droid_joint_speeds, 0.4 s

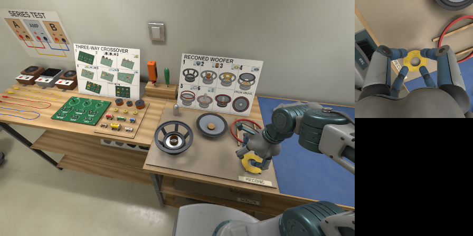R joints 68 -89 -17 136 0 53 88, 370 -57 94, 14 6 -99, 40 -92 0, 50, tips 0 -34 158, 35 0 158, 0 34 157, -35 0 157. Torso joints 535. Base. Camera 17 177 655, 66 12 -75, 18 -98 0

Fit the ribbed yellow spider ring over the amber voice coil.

[0.00, 0.28, 0.31, -0.10, -0.02, 0.11, -0.17, 0.69, 0.000, 0.000, 0.000, 0.000, 0.000, 0.000, 0.000, 0.000, 0.000, 0.000, 0.000, 0.000, 0.000, 0.000, 0.000, 0.000]
